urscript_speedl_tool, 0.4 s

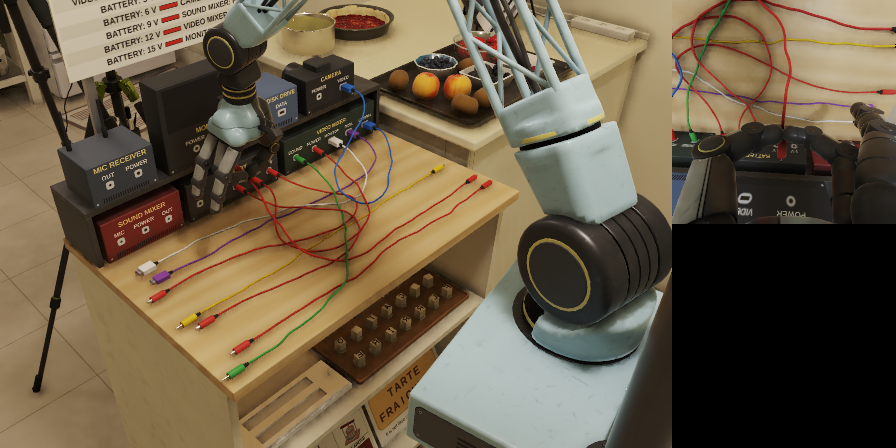R -178 679 1096, -3 100 8, -72 3 -70, 0, tips 0 -12 158, 30 95 176, 0 8 160, -30 95 176. Camera 832, 0 59 81, 100 0 0

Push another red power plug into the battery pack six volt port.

speedl(in_tool([-0.079, -0.029, 0.191, 0.00, 0.00, 0.00]), a=5)
rq_move(255)
set_thumb([0.000, 0.000, 0.000])
set_index([0.000, 0.000, 0.000])
set_middle([0.000, 0.000, 0.000])
set_ring([0.000, 0.000, 0.000])
